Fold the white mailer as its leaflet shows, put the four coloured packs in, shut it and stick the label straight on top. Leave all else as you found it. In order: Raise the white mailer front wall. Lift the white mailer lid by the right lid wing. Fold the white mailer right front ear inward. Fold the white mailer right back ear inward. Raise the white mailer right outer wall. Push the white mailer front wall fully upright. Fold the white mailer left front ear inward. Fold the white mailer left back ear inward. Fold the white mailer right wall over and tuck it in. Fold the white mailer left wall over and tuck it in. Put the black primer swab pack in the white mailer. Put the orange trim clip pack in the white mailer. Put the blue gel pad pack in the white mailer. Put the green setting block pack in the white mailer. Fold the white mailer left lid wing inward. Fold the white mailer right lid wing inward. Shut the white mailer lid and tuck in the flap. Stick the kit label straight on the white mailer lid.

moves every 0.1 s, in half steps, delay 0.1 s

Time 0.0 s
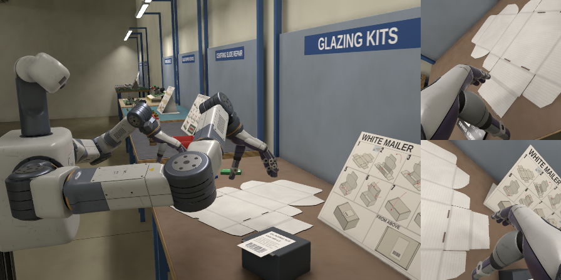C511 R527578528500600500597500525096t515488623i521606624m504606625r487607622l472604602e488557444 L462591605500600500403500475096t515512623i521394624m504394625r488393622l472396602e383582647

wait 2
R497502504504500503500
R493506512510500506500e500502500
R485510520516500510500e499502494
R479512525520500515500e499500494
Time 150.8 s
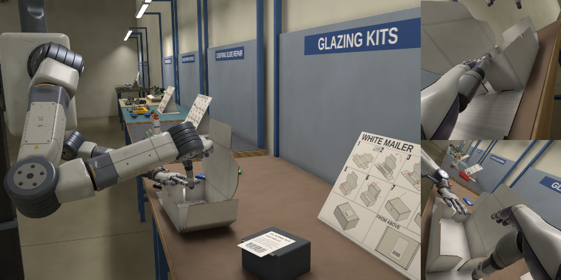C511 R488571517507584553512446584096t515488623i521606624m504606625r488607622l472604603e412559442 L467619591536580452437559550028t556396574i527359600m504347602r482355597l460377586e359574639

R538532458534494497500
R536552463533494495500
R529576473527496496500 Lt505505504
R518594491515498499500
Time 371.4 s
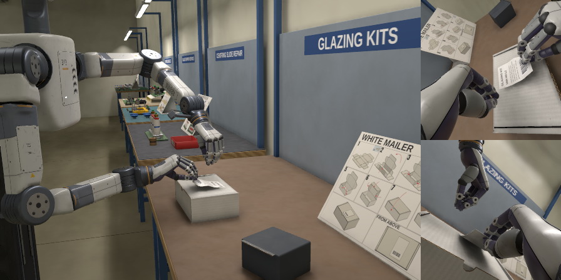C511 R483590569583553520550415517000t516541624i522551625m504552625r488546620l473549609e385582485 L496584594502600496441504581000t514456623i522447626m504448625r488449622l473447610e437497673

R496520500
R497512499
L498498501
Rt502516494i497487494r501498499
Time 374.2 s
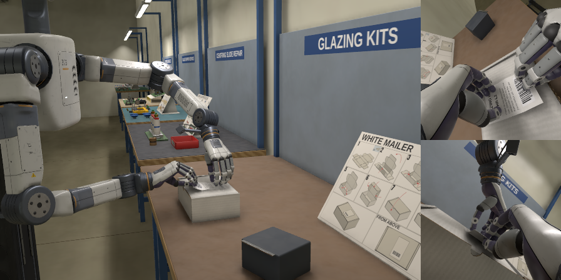C511 R483595569583553520550415517000t516541624i521551624m504551625r488546620l473549609e385582485 L500595574500600499462501592027t515473624i521431625m504431625r488430622l473428610e450509655

L476502491i500499500m500499500
L484510494
L490514498
L496516500
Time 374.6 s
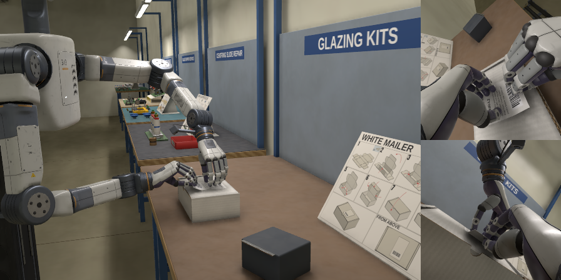C511 R483595569583553520550415517000t516541624i521551624m504551625r488546620l473549609e385582485 L496596572500600499462501592031t515476624i521430625m504430625r488430622l473428610e449507656

L500516500
R500500500 L500520500e505504491
Rt499517493i499490496m500497498r500495497 L498520501t500500501e502506495
L498518501
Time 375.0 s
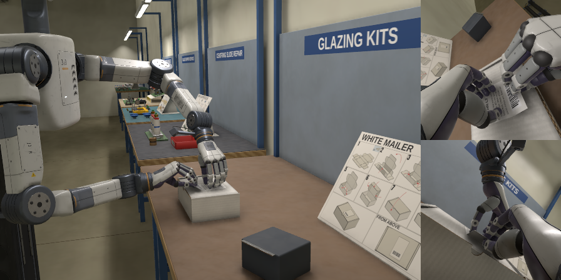C511 R483595569583553519550415517000t516539624i521550624m504550625r488549621l473549609e386582485 L496597572500600499462501592032t516477624i521430625m504430625r488430622l473428610e450508655

Ri499492497m500498499r501494496 Lt499499501
hold
Rt499515494i499493497r502494497
Rt500506498i500497499m500499500r500497499
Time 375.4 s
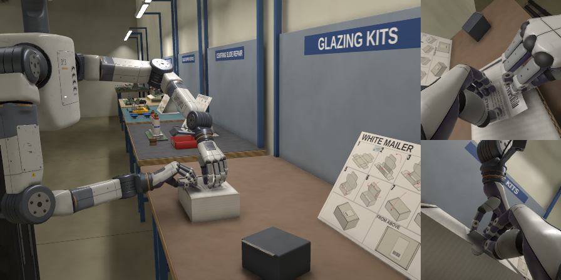C511 R483595569583553519550415517000t515539624i520550624m504550625r488549621l473549609e386582485 L496597572500600499462501592032t516477625i521430625m504430625r488430622l473428610e450507654

R502494499t500499500i501500500m500501500r499500500l500501500 Lt499499500
Rt500497500i501503500m500503500r499503500l500503500
R502494499t500501500i500500499m500500499r500501500l500501500
Rt500500499i500502500m500502500r500502500l500502500 Lt498498500
R500496500t499495499i500507500m500508500r500508500l500507500
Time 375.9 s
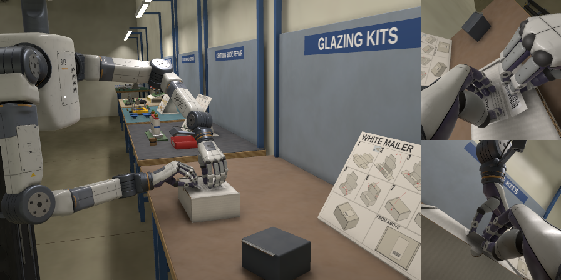C511 R483595569583553519550415517001t516536625i521551624m504552624r487550621l473551609e386582485 L496597572500600499462501592032t516477624i521430625m504430625r488430622l473428610e450507654

R495494498499502507500t499494499i500509501m500509501r500511500l500512500
R489492496498504514500t499495500i500508501m500507501
R485492496495504518500t498498500m500503501r501505501l500507500 Lm501499501
R480490496494504520500
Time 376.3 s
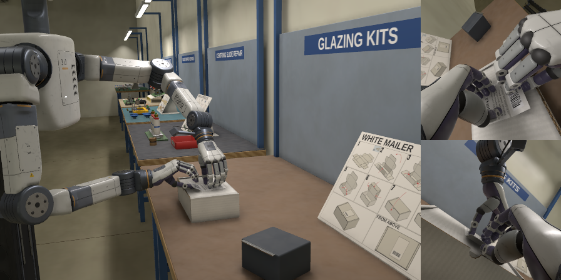C511 R482594568580557518555418517016t516529624i521559625m504560625r487560621l473561609e383582486 L496597572500600499462501592031t516476624i521430625m504431625r488430622l473428610e450507654

R480490494494502520500t498500499m500501500
R478490495496502520500t498501499i500501500 Lt495500500
R478490495496502520500 Lt494502500m499498501
R475488494496500520500t498502499
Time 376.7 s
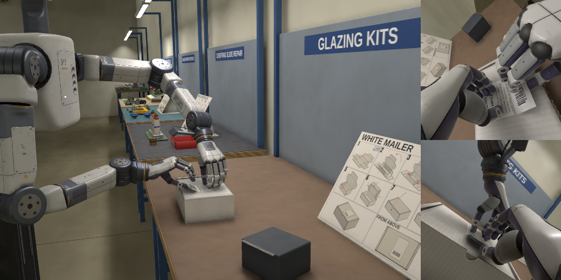C511 R478593567572568514566427518018t516529625i521561625m504561625r488562622l473564609e379582488 L495597571500600499462501592028t518473624i521430625m505431625r488430622l473428610e450507654

R471486494496500515500 Lt493504501
R470486492496500511500t500502500 Lt494505501m499497501
R474486492
R477484493499500503500 Lt494506501
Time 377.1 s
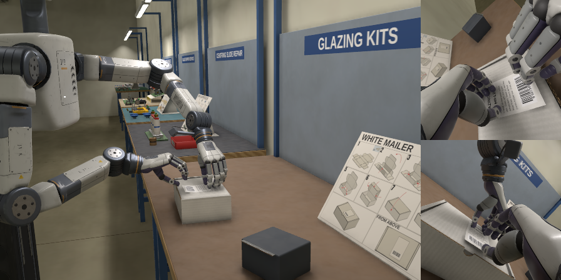C511 R472591566564576512573435520016t514531624i521562625m504562625r488562622l473564609e376582487 L495597572501600499462501592027t516473624i521430625m504431625r488430622l473428610e450508654

R485488496t501501500 Lt494507501
Lt494508501
Lt494509501m500497502
hold
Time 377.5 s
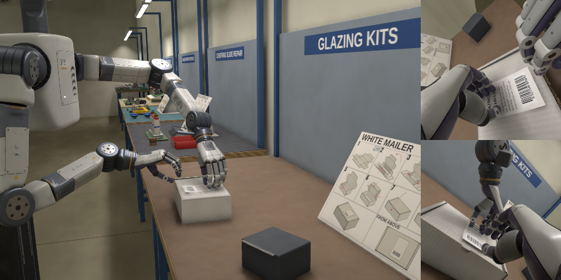C511 R468588565564576512574436520015t515532624i521562625m504562625r488562622l473564609e373582486 L495597571500600499462501592027t515473624i521430625m503431625r488430622l473428610e450508654

Lt494510501
Lt494510501
Lt494510501m501496502
R508502503 Lt494511501m501495501
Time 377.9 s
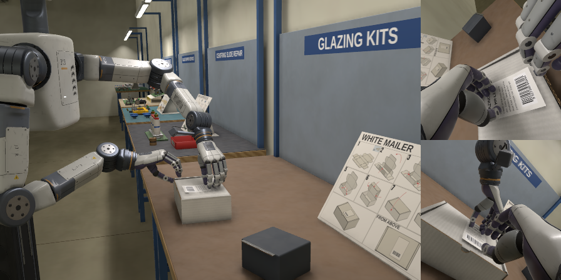C511 R468588565564576512574436520015t515532624i521562625m504562625r488562622l473564609e373582486 L495597571500600499461502592028t515474624i521430625m504431625r488430622l473428610e450508654

hold
Lt494511501
R503502501 Lt494512500
Lt494512501
R500502500t500496500i500504500m500504500r500505500l500504500 L500516509
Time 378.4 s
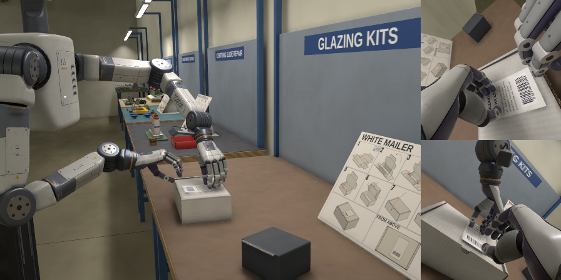C511 R468588565564576512574436520015t515532624i521562625m504562625r488562622l473564609e374582486 L495597571500600499461501592030t515475624i521430625m505430625r488430622l473428610e450508654

R494498496 L500502509t495511501m499497502
R487494491t500492500i500508500m500508500r500508500l500508500 L495490504
R481490487 L480486496500504500500t499504500
R475488485t500492500i500507500m500508500r500507500l499507500 L464484488500508500500t504493500m500502499
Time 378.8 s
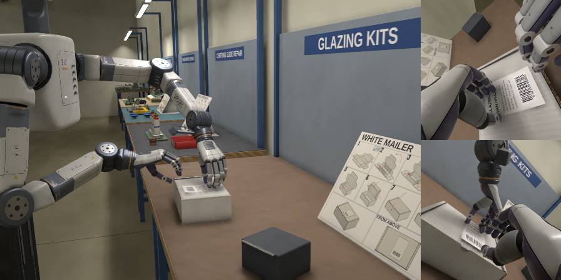C511 R467588564563576512574436520024t515528624i521566625m504566625r488567622l473569609e372582485 L495596572500600499462501592042t510485625i521430625m504427627r488430622l473428610e450507655

R473488484t500494500i500506500m500506500r500506500l499505500e486494480 L453488485500510500500t505491499m500503498e499480503
R474488483t500492500i500507500m500507500r500507500l500507500 L450494484500508500500t504492499
R477490484t500494500i500506500m500506500r500506500l500506500 L451496481500508500500
R477490484t500493500i500507500m500507500r500507500l500507500 L457500485500508500500t501498500m500501500
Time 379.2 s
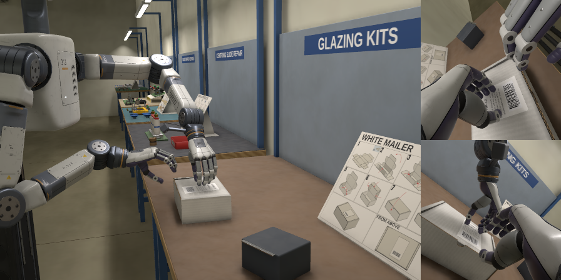C511 R461585560563576512574436520041t515519624i521575625m504575625r488575622l472577610e369580481 L486594569500600499467501594034t514478624i521430625m504429625r488430622l473428610e450502656

R476490482t500493500i500507500m500506500r500507500l500505500 L472510491500506500500
R477488475501498502500t500493500i500507500m500506500r500507500l500506500 L485520496
R479488470500496504500t500493500i500507500m500507500r500507500l501505500 L494522496
R484488466501496506500t500494500i500506500m500506500r500506500l500506499 L499520498
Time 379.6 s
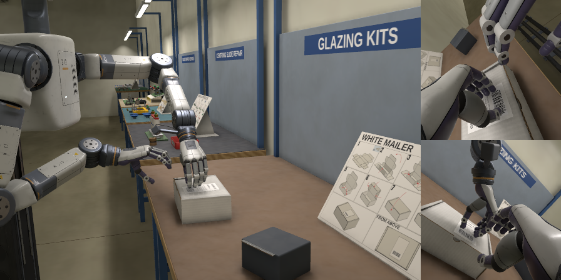C511 R457582557563577512574436520058t515511624i521583625m504583625r488584622l472585610e364578476 L480595567501600499471501596031t515476624i521430625m504430625r488430622l473428610e450503656

R487490462501496506500t501492500i500507500m500508500r500507500l500507498 L502518499
R487490459501494506500 L501516502
R488490461501494506500t500492500i500508500m500508500r500508500l500507497 L499518503
R493490461499494507500t500494500e509474445
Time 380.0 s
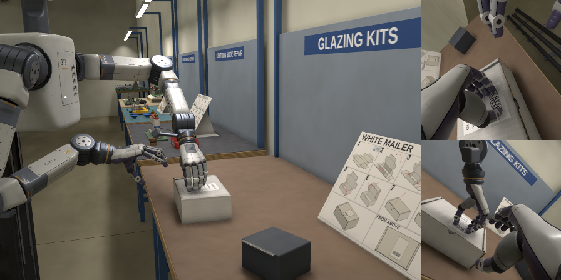C511 R453580549559579515576439523074t515502624i521592625m504592625r487592622l473593608e363574466 L480597567501600499471501596032t515477624i521430625m504430625r488430622l473428610e450504655

R494492463499496507500t500491500i500508500m500508500r500508500l499507497e510474447
R495492467501496506500t500494500m500506500r500506500l499505497
R495494471500496504500t500492499i500507499m501509500r500507500l499507496
R496496478500496504500i500505499r500506500l500505497
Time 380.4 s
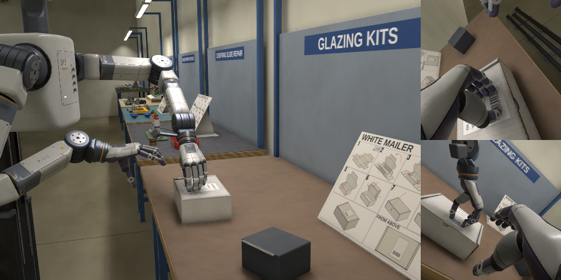C511 R450578541555582517578443526093t515492624i521601625m503600625r487601622l472600605e364568455 L479597567501600500471501596032t515477624i521430625m504431625r488430622l473428610e450504655

R499498489 Lt500498501m501499501
Rm500501500
hold
R503502501
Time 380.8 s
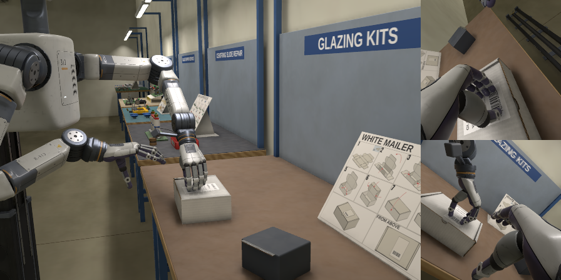C511 R449577538553583518578444527096t515488623i521606624m504606625r487607622l473602604e365565451 L480597567501600500471501596032t515477625i521430625m504431625r488430622l473428610e450504655

L499512503t500503500i500496500m500494500r500495500l500495499
L499496503t500504500m500493500e499492503
L502476504t500509500i500493500m500490500r500493500l500493500e498480505
L501454506t500509500i500494500m500492500r500495500l500494500
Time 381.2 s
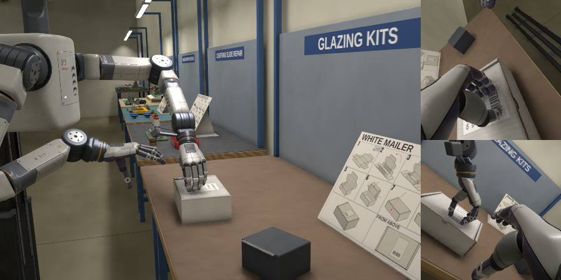C511 R449577538553583518578444527096t515488623i521606624m504606625r487607622l473602603e365566451 L479597567500600500471500596036t515478625i521427625m505426625r488426622l473424609e450503655

L498448519498498501500t500507500i500494500r500494500l500494500
L496450544497492499500t500506500i500494500m499496500r500494500l500494500
L498456565497488499500t500506500i500493500m499496500r500493500l500494500
L497464579497488499500t500507500i500492500m500494500r500493500l500495500e445474570
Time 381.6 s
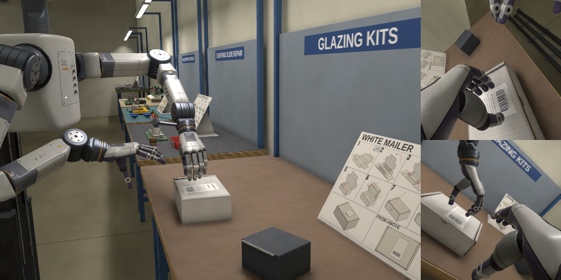C511 R449577538553583518578444527096t515488623i521606624m504606625r487607622l473602603e365566451 L479587571501600499469502595053t515487625i521420625m504418625r488419622l473416609e447497661

L497466583497486499500t500506500i500494500m500494500r500494500l500495499e440480566
L496466586497486499500t500508500i500493500m500493500r500492500l500494499e432484567
L495466584497486499500t500508500i500493500m500493500r500493500e430488562
L496468586498486501500t500509500i500492500m500492500r500492500l500494498e424492560
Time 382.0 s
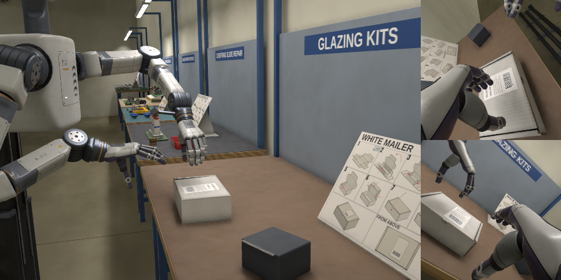C511 R450577538553583518579444527096t515488623i521606624m504606625r487607622l473602603e365566451 L479579589502600496459504591069t515495625i521411625m504411625r488411622l472409608e434493676

L496468586498486501500t500508500i500492500m500492500r500493500l500493497e424494554
L497466583497486499500t500507500m500492500r500492500l500493497
L496468581497486499500t500507499i500492500m500492500r500492500l500493496
L495472578498486501500t501506498m500493500r500492500l500494497
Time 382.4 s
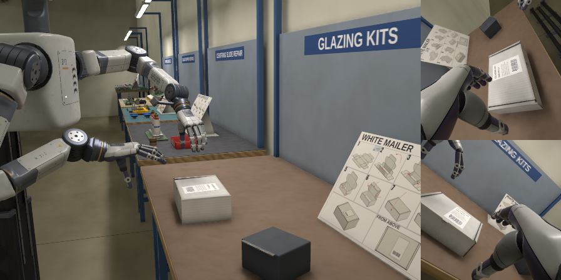C511 R450577538553583518578444527096t515488623i521606624m504606625r487607622l473602603e365565451 L478572607503600494450506586090t515506625i521401625m504401626r487401622l472401605e417492688

L498474565500488500500i500495499
L500484538500494500500
Ll499498499
Lt500501500
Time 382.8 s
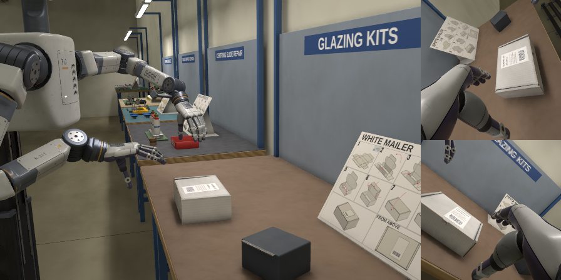C511 R449577538553583518578444527096t515488623i521606624m504606625r487607622l473602603e365565451 L478567620504600494443508582096t515512623i521394624m504394626r487393622l473397603e405493693

hold
hold
hold
hold
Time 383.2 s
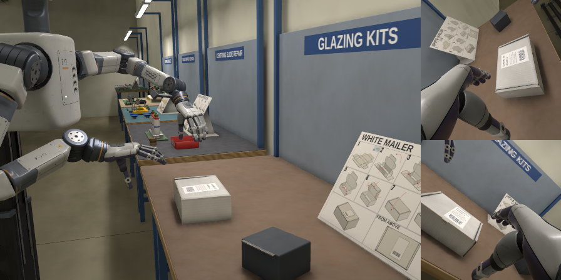C511 R450577538553583518579444527096t515488623i521606624m504606625r487607622l473602603e364565451 L478567620504600494443507582096t515513623i521394624m504394626r487393622l472395602e405493693

hold
L500500500
hold
hold
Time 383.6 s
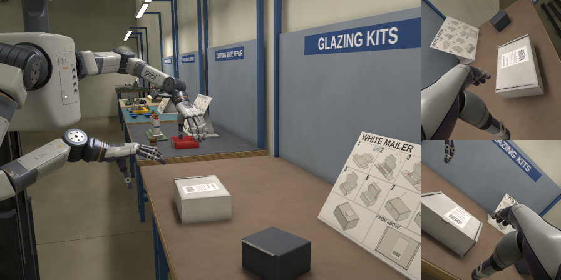C511 R449577538553583518579444527096t515488623i521606624m504606625r487607622l473602603e365565451 L478567620504600494443507582096t515513623i521394624m504394626r487393622l472395602e405493693

hold
hold
hold
hold
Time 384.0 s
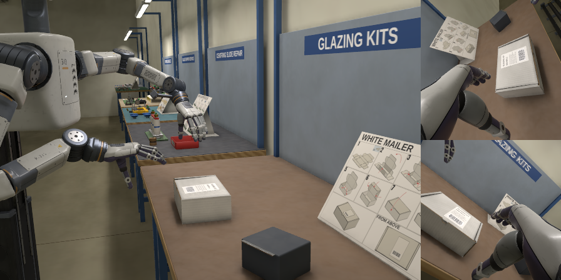C511 R449577538553583518579444527096t515488623i521606624m504606625r487607622l473602603e365565451 L478567620504600494443507582096t515513623i521394624m504394626r487393622l472395602e405493693

done
